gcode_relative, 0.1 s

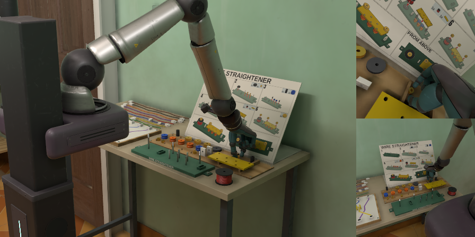R 604 -117 16, 0 0 -100, 100 1 0, 11, tips 15 28 125, 15 65 125, 6 44 74, -10 40 66, -22 39 59. Base. Camera -634 -1068 632, 67 68 -30, 71 -70 0

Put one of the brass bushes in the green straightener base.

G91 G1 X0.0 Y0.0 Z0.0 A0.0 B0.0 C0.0 S11.2
